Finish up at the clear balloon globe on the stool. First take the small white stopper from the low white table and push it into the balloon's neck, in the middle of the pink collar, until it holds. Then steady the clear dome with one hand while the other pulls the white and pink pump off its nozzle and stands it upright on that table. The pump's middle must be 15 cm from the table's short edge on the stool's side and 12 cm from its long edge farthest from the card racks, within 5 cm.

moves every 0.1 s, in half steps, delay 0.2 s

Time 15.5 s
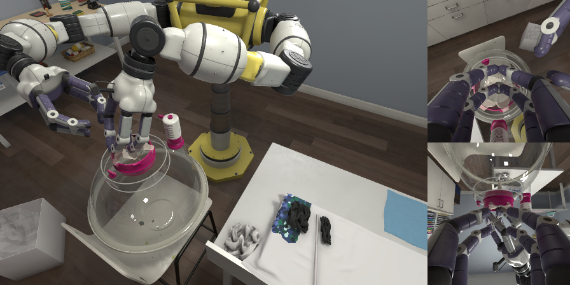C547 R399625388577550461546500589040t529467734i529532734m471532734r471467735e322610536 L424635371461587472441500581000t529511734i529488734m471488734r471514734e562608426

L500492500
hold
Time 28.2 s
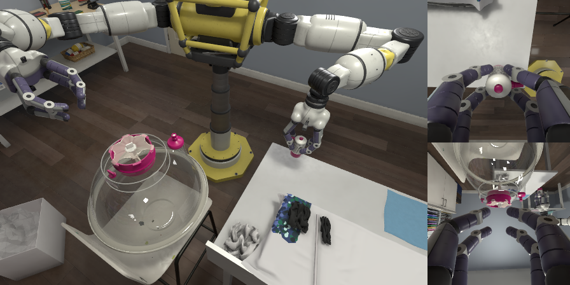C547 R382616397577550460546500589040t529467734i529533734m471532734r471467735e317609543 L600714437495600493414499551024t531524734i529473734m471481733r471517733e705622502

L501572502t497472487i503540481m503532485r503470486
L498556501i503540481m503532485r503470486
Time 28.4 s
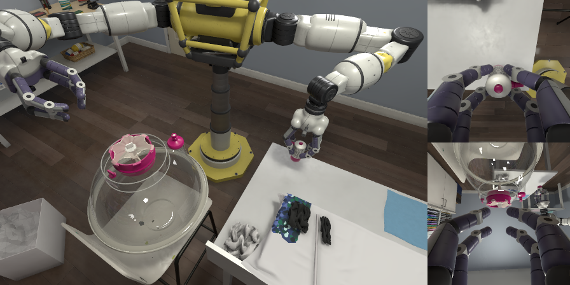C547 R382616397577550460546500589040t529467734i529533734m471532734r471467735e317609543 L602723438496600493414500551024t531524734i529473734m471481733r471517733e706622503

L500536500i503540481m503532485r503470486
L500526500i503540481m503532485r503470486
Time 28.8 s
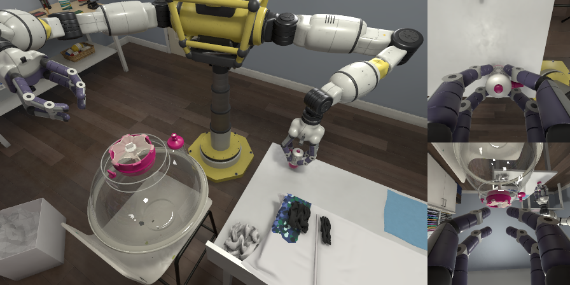C547 R382616397577550461546500589040t529467734i529533734m471532734r471467735e317609543 L602737438496600493414500551024t530524734i529474734m471481734r471517733e705623501

L498512501i503540481m504532485r504470486
Li503540481m504532485r504470486
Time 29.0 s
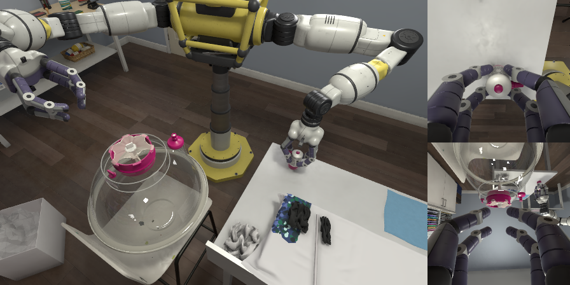C547 R382616397577550461546500589040t529467734i529533734m471532734r471467735e317609543 L602739438496600493414500551024t530524734i529474734m471481734r471517733e704624500

Li504541481m504532485r504470486
L500502500i504541481m504532485r504470486
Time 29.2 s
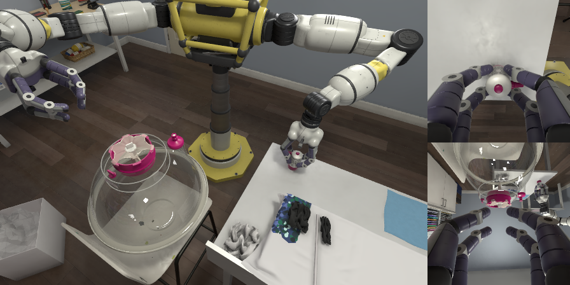C547 R382616397577550461546500589040t529467734i529533734m471532734r471467735e317609543 L602741438495600493414500551024t530524734i529473734m471481734r471517733e704624500

Li504541481m504532485r504470486
Lt499485495i502521492m502517494r502484494
Lt500500501i500501500m500501500r500499500
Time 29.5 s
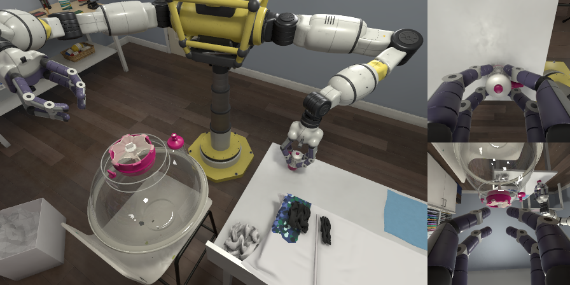C547 R382616397577550460546500589040t529467734i529533734m471532734r471467735e317609543 L602741438495600493414500551024t530524734i529473734m471481734r471517733e704624500

Lt500502500i500498500m500498500r500502500
Lt500504500i500496500m500496500r500504500
Lt499511499i500490500m500486500r500516500
Lt499525500i500476500m500469500r500533501
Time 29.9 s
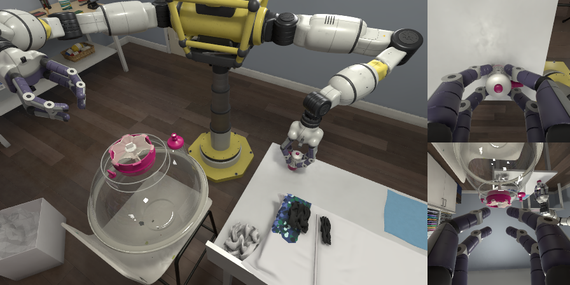C547 R382616397577550460546500589040t529467734i529533734m471532734r471467735e317609543 L602740438495600493414500551028t531525735i529472734m471480734r471518734e704624500

Lt499526500i500475500m500468500r500534501
Lt499513500i500488500m500483500r500518500
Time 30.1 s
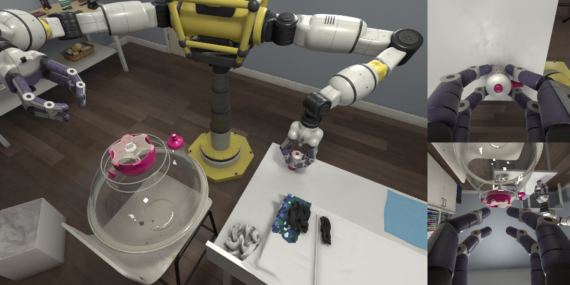C547 R382616397577550460546500589040t529467734i529533734m471532734r471467735e317609543 L602741438495600493414500551036t531529734i529468734m471476734r471522733e704624500

Lt500501500i500499500m500496500r500504500
Lt500496500i500505500m500503500r500497500
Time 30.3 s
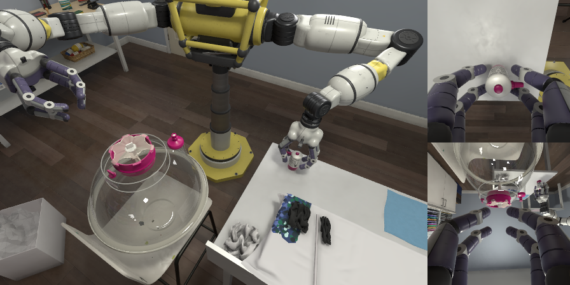C547 R382616397577550460546500589040t529467734i529533734m471532734r471467735e317609543 L602741438495600493414500551072t530549734i529451735m471454734r471546734e704624500

hold
Li500502500
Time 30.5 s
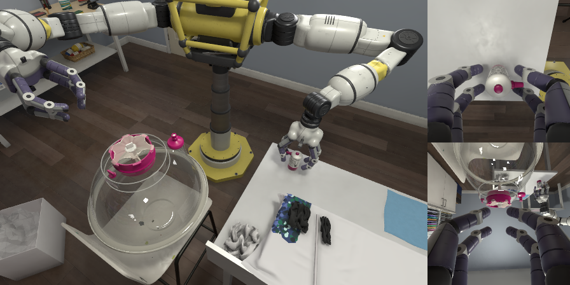C547 R382616397577550460546500589040t529467734i529533734m471532734r471467735e317609543 L602741438495600493414500551077t529551734i529448735m471449734r471551734e704624500

hold
hold
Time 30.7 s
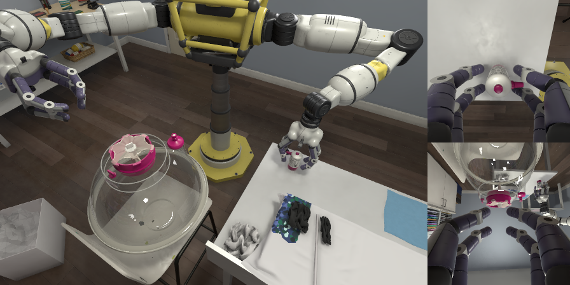C547 R382616397577550460546500589040t529467734i529533734m471532734r471467735e317609543 L602741438495600493414500551072t530549734i529451735m471451734r471549734e704624500

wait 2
L500488500
L500466500
L500448500
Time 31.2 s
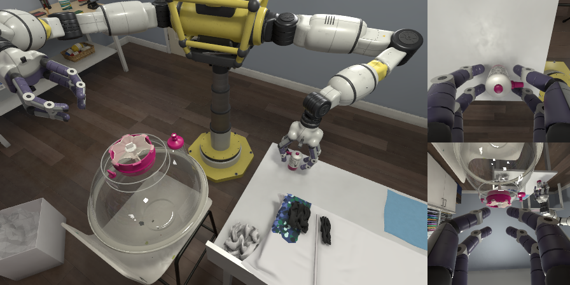C547 R382616397577550460546500589040t529467734i529533734m471532734r471467735e317609543 L602741438495600493414500551072t530549734i529451735m471451734r471549734e704624500

L500440500
L500438497e503500510
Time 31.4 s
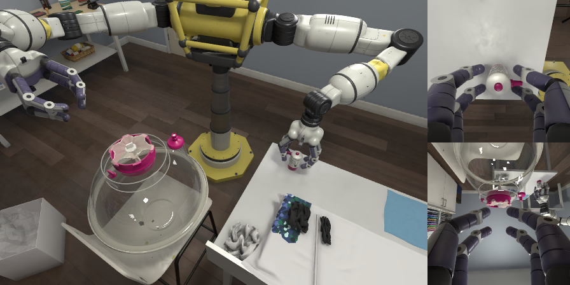C547 R382616397577550460546500589040t529467734i529533734m471532734r471467735e317609543 L602738438495600492414500551072t530549734i529451735m471451734r471549734e705623501

Re500502497 L500436500e503504508
L500430500
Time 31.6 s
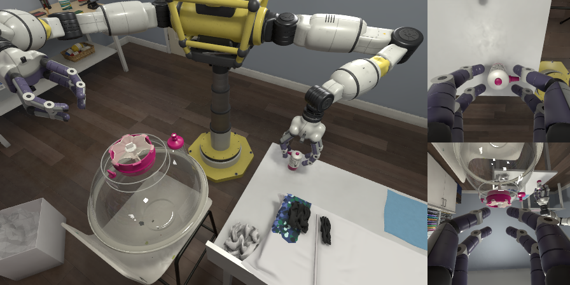C547 R382616397577550460546500589040t529467734i529533734m471532734r471467735e317609543 L602731438495600492414500551072t530549734i529451735m471451734r471549734e706622503

L500420497
L500422500
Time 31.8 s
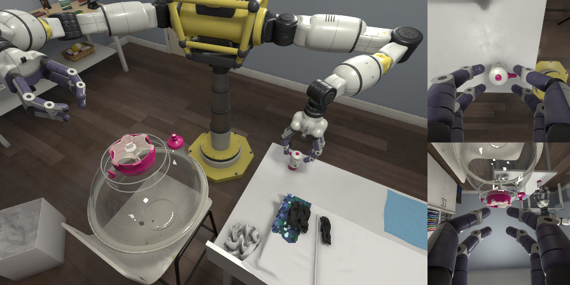C547 R382616397577550461546500589040t529467734i529533734m471532734r471467735e317610543 L602724438495600492414500551072t530549734i529451735m471451734r471549734e706623505

L500436500
L500460500
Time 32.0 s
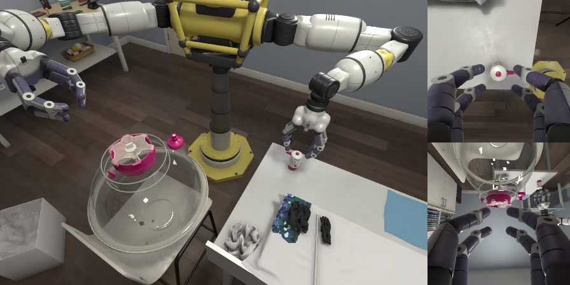C547 R382616397577550460546500589040t529467734i529533734m471532734r471467735e317610543 L602716438495600492414500551072t530549734i529451735m471451734r471549734e707622506

L499482498
hold
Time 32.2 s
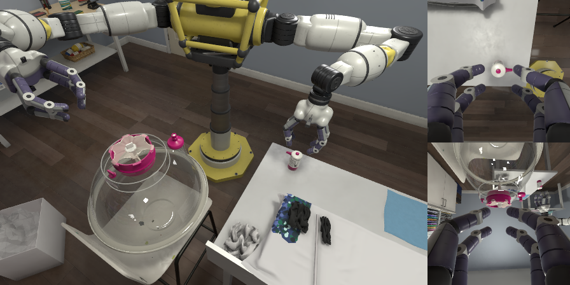C547 R382616397577550460546500589040t529467734i529533734m471532734r471467735e317610543 L602708438495600492414500551072t530549734i529451735m471451734r471549734e707622507

hold
hold
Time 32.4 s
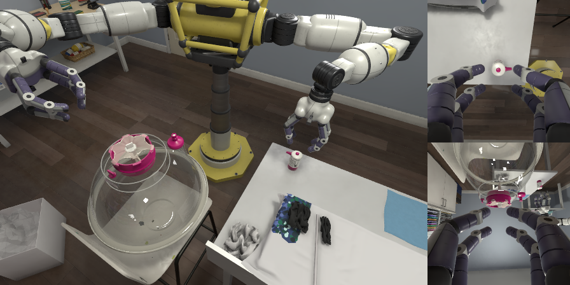C547 R382616397577550460546500589040t529467734i529533734m471532734r471467735e317610543 L602706438495600492414500551072t530549734i529451735m471451734r471549734e707622506

hold
hold
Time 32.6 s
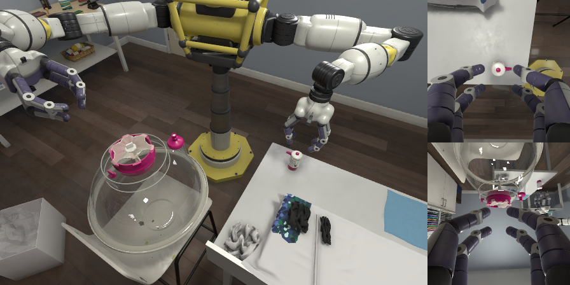C547 R382616397577550461546500589040t529467734i529533734m471532734r471467735e317610543 L602706438495600492414500551072t530549734i529451735m471451734r471549734e707622506

hold
hold
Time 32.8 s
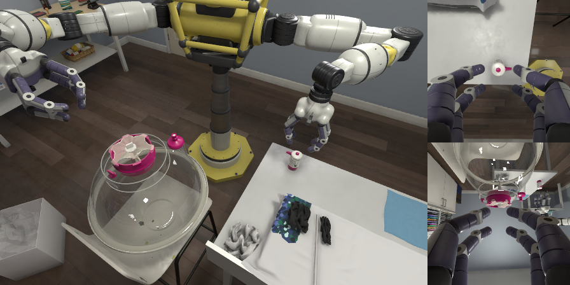C547 R382616397577550461546500589040t529467734i529533734m471532734r471467735e317610543 L602706438495600493414500551072t530549734i529451735m471451734r471549734e706622505

hold
hold
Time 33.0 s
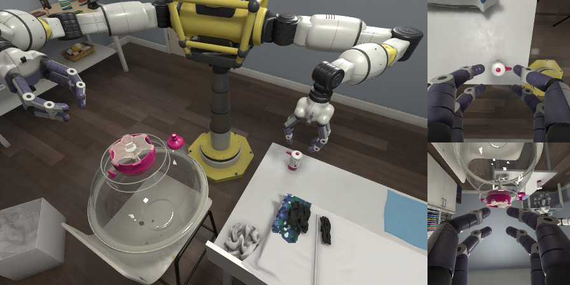C547 R382616397577550461546500589040t529467734i529533734m471532734r471467735e317610543 L602706438495600493414500551072t530549734i529451735m471451734r471549734e706622505

hold
hold
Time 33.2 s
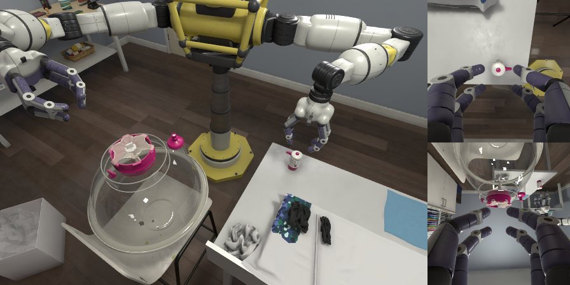C547 R382616397577550460546500589040t529467734i529533734m471532734r471467735e317610543 L602706438495600493414500551072t530549734i529451735m471451734r471549734e706622505

hold
hold
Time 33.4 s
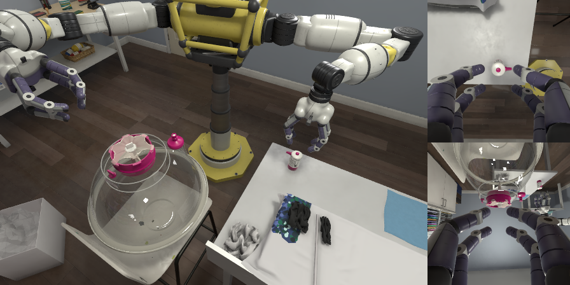C547 R382616397577550460546500589040t529467734i529533734m471532734r471467735e317610543 L602706438495600493414500551072t530549734i529451735m471451734r471549734e706622505

done
